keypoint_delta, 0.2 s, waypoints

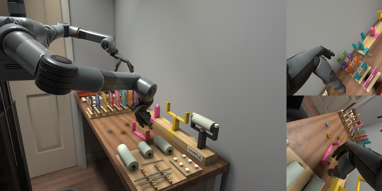R 24 394 808, 39 92 3, -53 20 83, 40, tips 17 19 124, 26 75 125, 6 75 125, -13 40 66. L -135 223 1285, 0 100 0, -99 0 -16, 96, tips 17 13 122, 29 -106 123, 6 -107 125, -18 -107 121. Base. Camera 476, 0 29 96, 100 -2 0

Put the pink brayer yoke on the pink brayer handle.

R500505501502499495497501503t500500500i500500500m500500500r500500499 L500500500 B500500500
